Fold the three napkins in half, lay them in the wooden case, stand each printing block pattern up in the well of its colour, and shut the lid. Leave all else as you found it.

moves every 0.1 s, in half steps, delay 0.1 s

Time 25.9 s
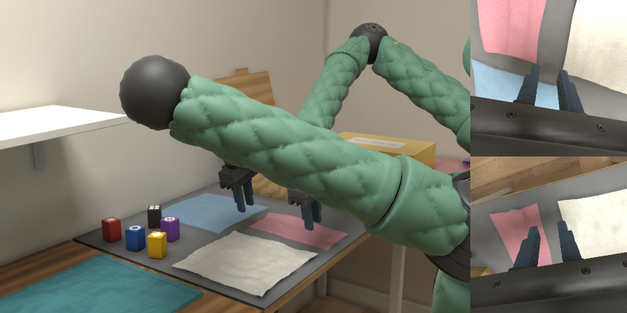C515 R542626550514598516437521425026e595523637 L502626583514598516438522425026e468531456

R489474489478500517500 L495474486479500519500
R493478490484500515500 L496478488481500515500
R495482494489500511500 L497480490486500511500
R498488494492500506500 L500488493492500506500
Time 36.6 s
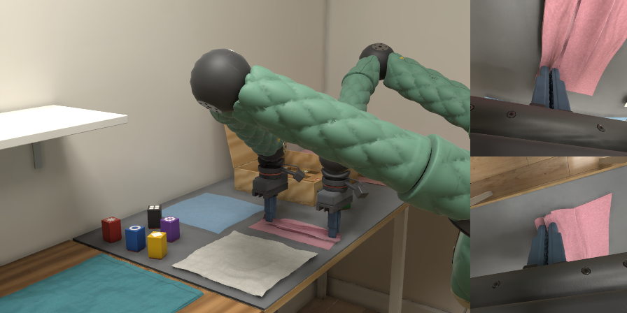C515 R559645575500600500438500422002e612539677 L520645605500600500438500422002e492532496

R500494497 L498494497
R498486494 L496486495
R498476494 L498476494
R501468494 L501468494
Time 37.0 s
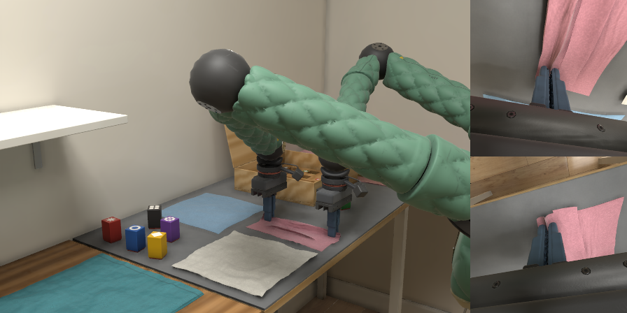C515 R559643575500600500438500422002e612538677 L519643605500600500438500422002e492531494

R502466496 L502464496
R500464497 L502464499
R500462503 L500462503
R499460506e516486505 L500460507e505490504
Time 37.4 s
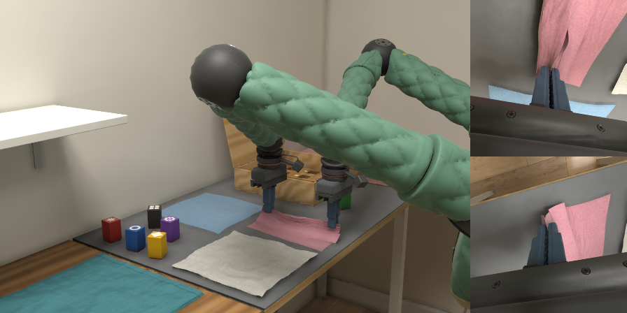C515 R558636574500600500438500422002e613536677 L519637604500600500438500422002e493529492

R500458510 L500456510e506488508
R501452514 L500452513e506490511
R499450518 L499452518e504494512
R497452520 L499452521e505494516
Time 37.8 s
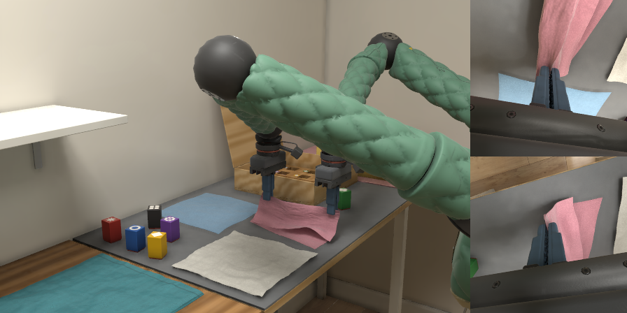C515 R558628577500600500438500422002e618531678 L518628606500600500438500422002e494525491

R497456520 L499454521e505494516
R499460518 L497460520e503496518
R499466516 L499468516e503500518
R500474513 L501474512
